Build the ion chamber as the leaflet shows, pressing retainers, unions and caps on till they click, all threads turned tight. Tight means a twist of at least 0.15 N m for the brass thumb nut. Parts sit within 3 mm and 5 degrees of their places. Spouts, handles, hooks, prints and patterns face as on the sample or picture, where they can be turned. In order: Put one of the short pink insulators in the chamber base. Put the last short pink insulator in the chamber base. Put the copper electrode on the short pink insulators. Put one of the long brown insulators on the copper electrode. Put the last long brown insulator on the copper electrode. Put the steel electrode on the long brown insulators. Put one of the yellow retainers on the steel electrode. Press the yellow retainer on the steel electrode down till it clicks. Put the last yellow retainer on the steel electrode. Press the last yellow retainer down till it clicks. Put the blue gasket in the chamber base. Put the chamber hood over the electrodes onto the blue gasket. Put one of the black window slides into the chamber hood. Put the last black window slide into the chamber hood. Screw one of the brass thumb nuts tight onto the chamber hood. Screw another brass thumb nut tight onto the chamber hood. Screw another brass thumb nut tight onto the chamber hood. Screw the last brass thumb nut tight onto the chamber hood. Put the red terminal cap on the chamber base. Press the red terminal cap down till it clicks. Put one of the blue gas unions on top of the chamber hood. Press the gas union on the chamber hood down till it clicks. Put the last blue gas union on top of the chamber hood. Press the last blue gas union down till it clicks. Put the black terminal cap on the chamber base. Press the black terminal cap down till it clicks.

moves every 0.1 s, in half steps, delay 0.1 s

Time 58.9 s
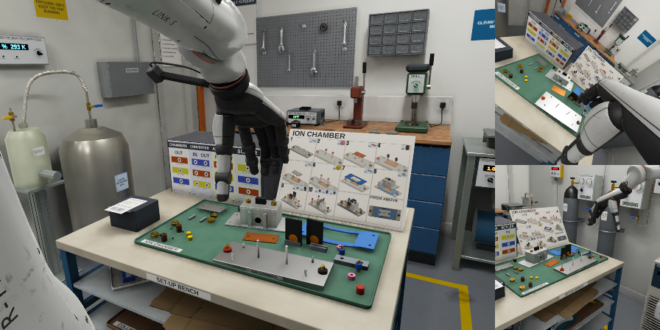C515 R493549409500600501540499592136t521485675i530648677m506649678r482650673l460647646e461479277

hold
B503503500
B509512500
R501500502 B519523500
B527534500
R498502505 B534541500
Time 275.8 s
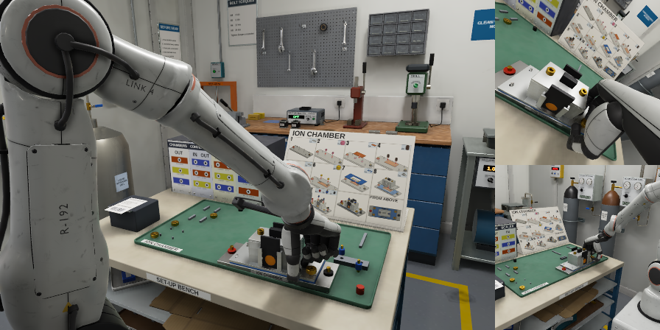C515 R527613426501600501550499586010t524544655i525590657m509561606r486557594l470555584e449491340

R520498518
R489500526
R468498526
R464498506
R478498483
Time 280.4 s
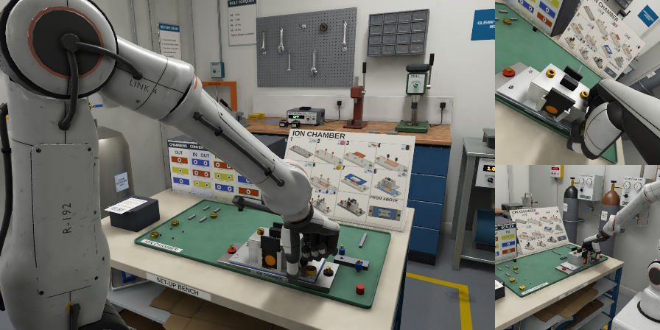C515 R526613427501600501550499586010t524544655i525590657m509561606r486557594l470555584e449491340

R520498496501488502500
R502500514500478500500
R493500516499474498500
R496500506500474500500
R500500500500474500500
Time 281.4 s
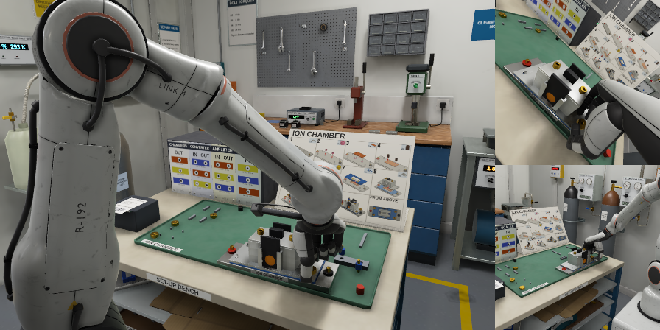C515 R529613427500600501524499597010t525544655i525590657m509561606r486557594l470555584e456492344

hold
R497496499498496496500
R499490498t499500500
R506492493498498496500
R513496490
R512502493
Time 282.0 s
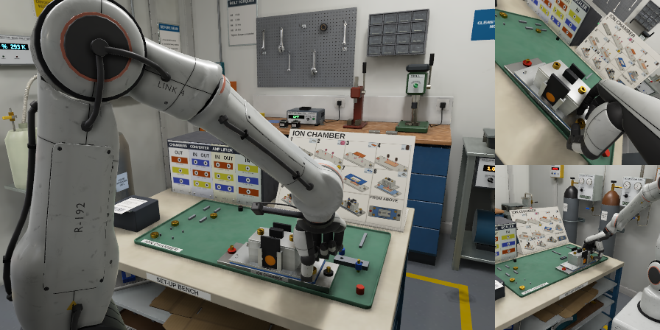C515 R530612426500600501523499597011t525544655i525589657m509561606r486557594l470555584e456492344

R506506498
R502506499t500501499
hold
R499500498
Rt501500500i500497500
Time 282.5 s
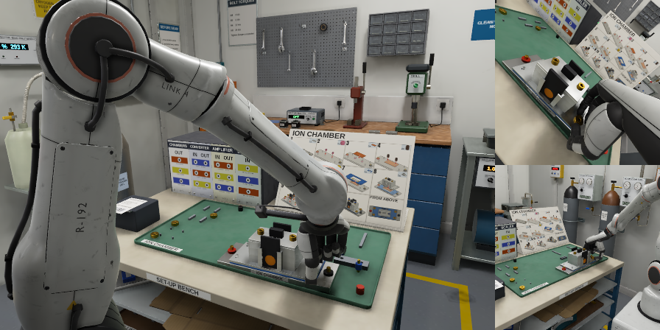C515 R531613425501600500522499597011t524543654i525589657m509561606r486557594l470555584e457493345

Ri500495500
Ri501495500
Ri501495500
Ri500498500
Rt500506498i501495497m500500498r500500498l500501499
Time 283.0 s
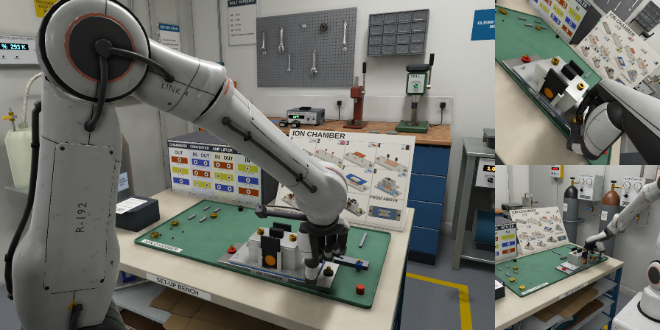C515 R532613425501600500522499597009t525543655i526584657m509561606r486557594l470555584e457493344

Rt501512495i502490494m500500495r500500496l501501496
Rt502517493i503486492r500500496
R500498500500502500500m500500495r500500496l501501496
R500498500502512499500i502485493m500500495r500500496l501501496
R498498501502522499500r500500496
R500498500500528500500m500500496r500501496l500501497
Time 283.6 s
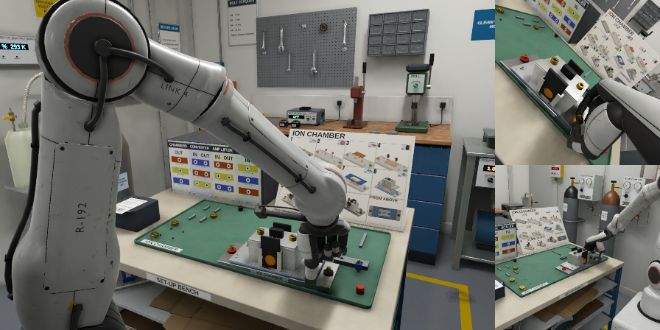C515 R532614425501600501526499597005t525546654i526583656m509562598r486557588l470557579e456492344

R499498498500530500500i503486493m500500496r499501496l500501497
R499498498499528498500
R499498498499528498500m500500496r499501496l500501497
R499498498499528498500
R499500498500528500500t502515494m500501497r500502498l500501498
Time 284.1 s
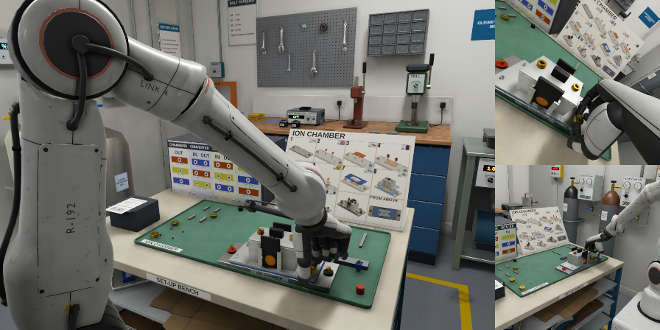C515 R532614425501600501550499586005t525546654i526583656m509562592r486558582l469558574e451492342

R499500498500526500500
R499498498500524500500m500502499r500502499
R499498498499522498500
R499500498499522498500
R499500498500520500500
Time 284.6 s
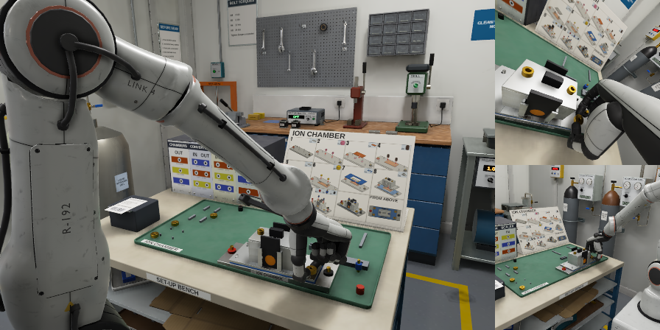C515 R532614425501600501569498572006t524546654i526583656m509564589r486560580l469559572e449491341

R499498498500516500500
hold
hold
hold
Rt502510496i501490495
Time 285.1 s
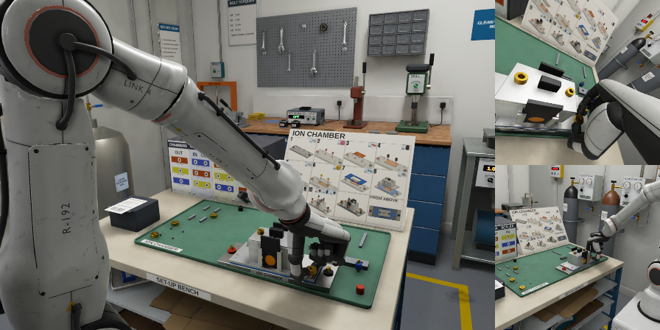C515 R532614425502600501577498564006t524546654i526583656m509564589r486560580l469559572e448491340

Rt500502499i500497499
Rt500499500i500501500
Rt500499500
Rt500498500i500501500
Rt500498500i500502500
hold
Ri500501499
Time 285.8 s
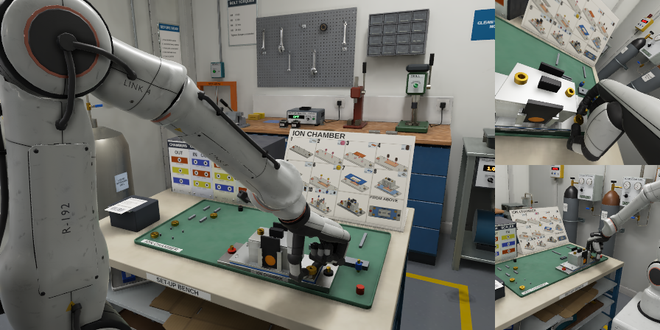C515 R532613425502600501577498564011t524543654i526587657m509564589r486560580l469559572e448491340

Rt500501500
Ri500501500m500500502r500499501l500499501
Ri499502500m500499508r500500505l501497504
Rm500499508r500498505l501497508
Ri499501500m499500509r500498510l500499505
R499500498500498500500m499499508r500498507l500499503
R499498498500490500500m500500503r500499506l501500502
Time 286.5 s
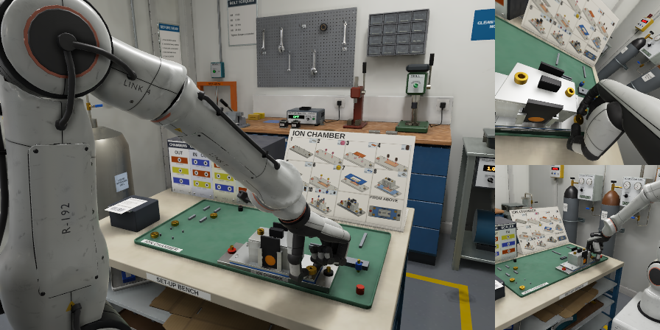C515 R532613425502600501577498564011t524544654i525589656m509563598r486558586l469556579e448491340

R499496498501482502500m500500503r500500503l501500502
R497496499501480502500m500500502l501500502
R502498499501480502500l500500502
R513498499500478500500m500500502r500500501l500500503
R520498501500476500500
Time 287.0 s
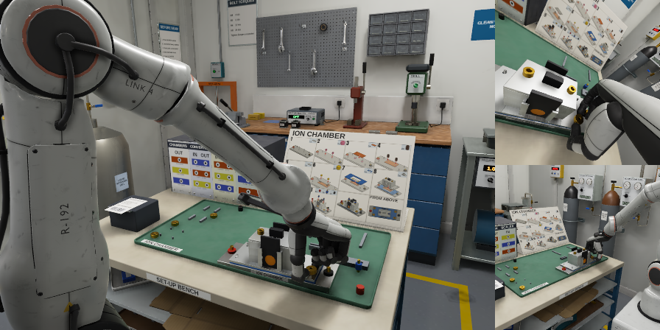C515 R531613424501600501567499574011t524544654i525589656m509562604r486557593l470556582e449491340

R510498504501478502500
R485498517501482502500t500502500l501499501
R466498518500486500500
R465498499t502505499
R487500479500498500500
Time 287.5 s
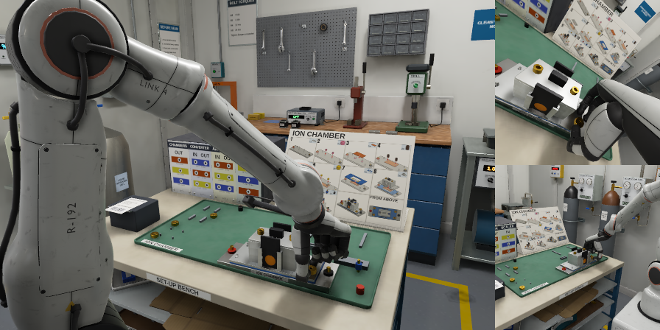C515 R530613427500600501552499585013t523542655i525589656m509562605r486557594l470555585e451492342

R517500469t500501500
R537500478t500499500
R534500499
R512500519t500499500
R481498527
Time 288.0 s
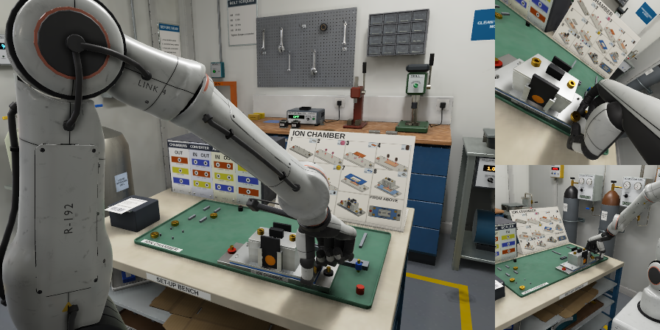C515 R534613423500600501551499586010t524544654i525590657m509562605r486557594l470555585e452492342

R461498521
R465500499t502504500
R487500479
R517498469
R537498478
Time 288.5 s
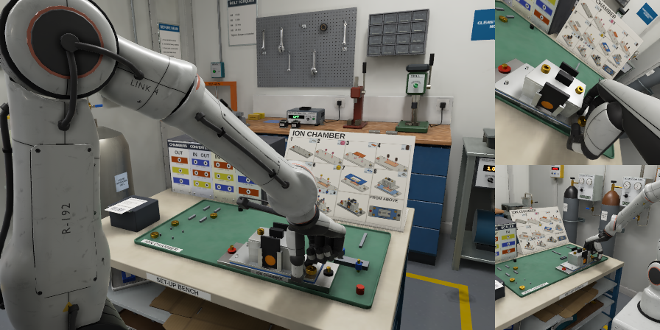C515 R528613425500600501551499586010t524544655i525590656m509562605r486557594l470555585e449491340

R534502499
R512500519i500497499
R481498527t500499500i500499500
R462498522
R466498501t502503498
